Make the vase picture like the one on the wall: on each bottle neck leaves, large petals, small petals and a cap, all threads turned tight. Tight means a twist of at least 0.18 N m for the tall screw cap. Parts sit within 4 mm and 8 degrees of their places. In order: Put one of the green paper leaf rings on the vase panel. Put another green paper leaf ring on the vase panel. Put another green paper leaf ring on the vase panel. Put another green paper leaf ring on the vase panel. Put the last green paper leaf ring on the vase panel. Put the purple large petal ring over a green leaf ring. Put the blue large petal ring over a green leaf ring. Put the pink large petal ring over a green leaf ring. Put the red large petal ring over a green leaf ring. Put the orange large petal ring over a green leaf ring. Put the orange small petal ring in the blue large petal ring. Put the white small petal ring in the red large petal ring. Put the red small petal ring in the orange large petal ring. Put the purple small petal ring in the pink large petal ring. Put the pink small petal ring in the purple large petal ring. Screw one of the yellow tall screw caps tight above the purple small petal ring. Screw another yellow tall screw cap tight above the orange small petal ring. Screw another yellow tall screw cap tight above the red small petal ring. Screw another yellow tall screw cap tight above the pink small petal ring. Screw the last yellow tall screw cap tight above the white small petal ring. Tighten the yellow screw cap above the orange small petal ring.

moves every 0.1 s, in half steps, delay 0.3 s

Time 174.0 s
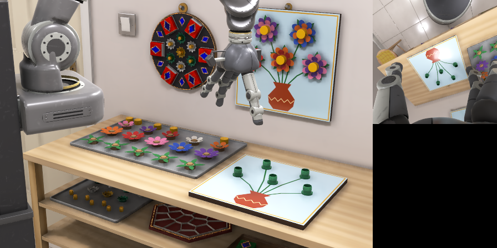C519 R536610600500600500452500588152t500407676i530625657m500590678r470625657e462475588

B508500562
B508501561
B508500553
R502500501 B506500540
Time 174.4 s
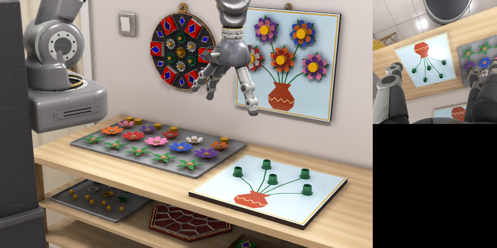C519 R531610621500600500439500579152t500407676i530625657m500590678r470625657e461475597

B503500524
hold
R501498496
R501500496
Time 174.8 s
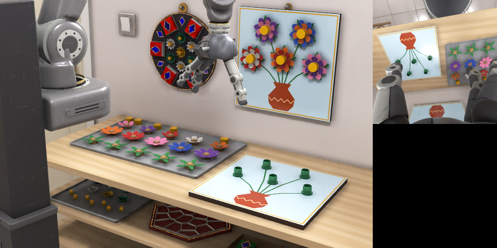C519 R524610640500600500428500569152t500407676i530625657m500590678r470625657e458475607

hold
hold
R496508507500518500500t500502500m500498500
R491518514500536500500t500511500m500489500
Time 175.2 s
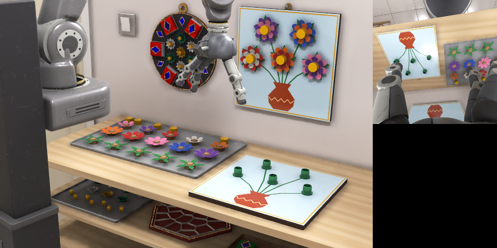C519 R524610640500600500428500569152t500407676i530625657m500590678r470625657e457475607

R484532522500552500500t500512500m500488500
R480542529501566498500t500510499m500490499
R475554538501570498500t500508499m500490499
R470564545501570498500t500507500m500489500
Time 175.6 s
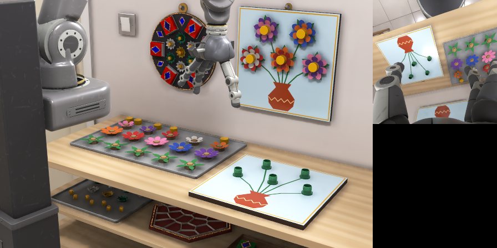C519 R523612642500600500442500582145t500414677i530625657m500582679r470625657e457476609

R466574550501572498500t500507500m500488500
R464582551503570499500t500507500m500488500e497544577
R466586550503570499500t500507500m500488500
R467588548503570499500t500508499m500488500
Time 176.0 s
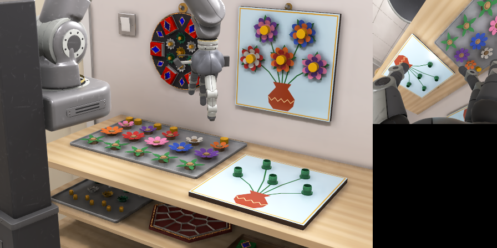C519 R517626651501600500493501600121t500424676i530625657m500569678r470625657e458481620

R470590545503570499500t500508499m500488500
R474590540503570497500t500509500m500488500
R478584533503570497500t500509500m500488500
R484576524504572499500t500510500m500488500
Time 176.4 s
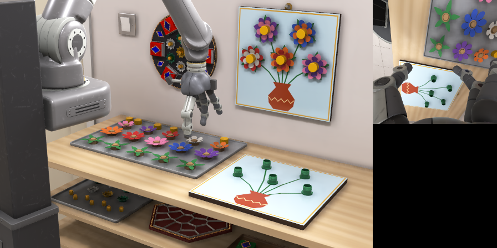C519 R509645662501600500547500588098t500433676i530625657m500554678r470625657e458492638

R491560514504572499500t500510500m500489500
R494546506503568499500t500510500m500495500
R497530503503552499500t500511500m500496500
R497520501503536499500t500512500e493518515
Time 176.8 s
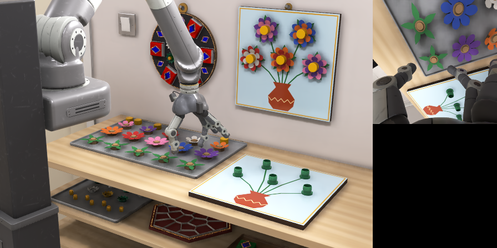C519 R505663668502600500587498549073t500443676i530625657m500540678r470625657e457507652

R501510498503518499500t500512500e496510507
Rt500502499m500496499e499502502
Rt500509498i500496504m500484496r500496504
Rt500502500i500501500m500499500r500501500
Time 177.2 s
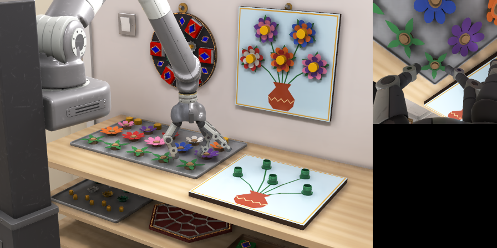C519 R505670669503600500599497515056t500455676i530625657m500535678r470625657e455514658

R500500500500500500500t500510499i500497503m500491498r500497503
R501504503t500502501i500501499m500508502r500501499
R501510503
R501516503
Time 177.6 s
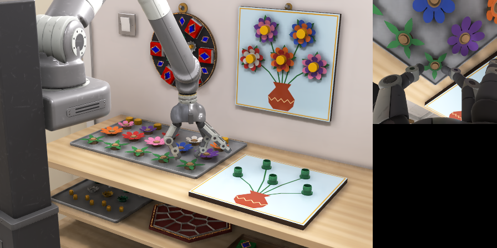C519 R504670669503600500599497515042t500462675i530624658m500527677r470624658e455515658

R501518503i500502498r500502498
R501520503
R502522501m500501500
R500518500i500503497r500503497
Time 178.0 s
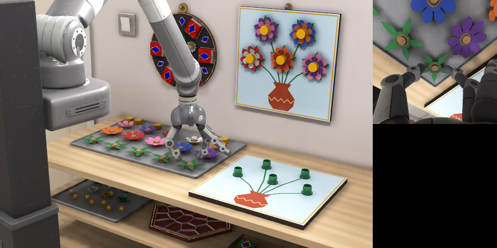C519 R505672670503600500599497515046t500464676i530623659m500533678r470623659e455516659

R498512499
R500506500
hold
hold
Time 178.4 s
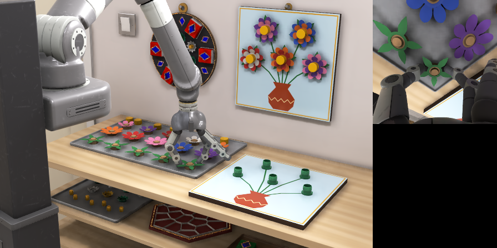C519 R505677670503600500599497514047t500464676i530622659m500534678r470622659e457520660

Rt500505500i500502498m500495500r500502498
hold
Rm500495500
Rt500505500i500503497m500495500r500503497
Rt500505500m500495500
